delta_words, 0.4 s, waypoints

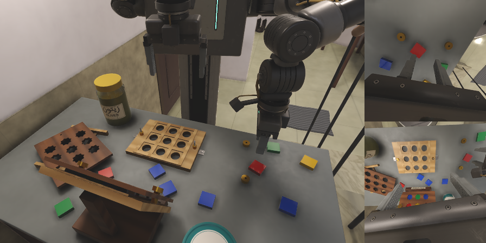R -22 234 467, 0 100 0, 99 0 -17, 110. L 201 431 405, 0 100 0, 29 0 96, 42. Base. Camera 517, -3 65 76, 100 4 0

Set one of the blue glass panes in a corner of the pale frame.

R left 10 down 30 near 10 cw 8 close 40 L down 15 near 10 cw 10 B500500500
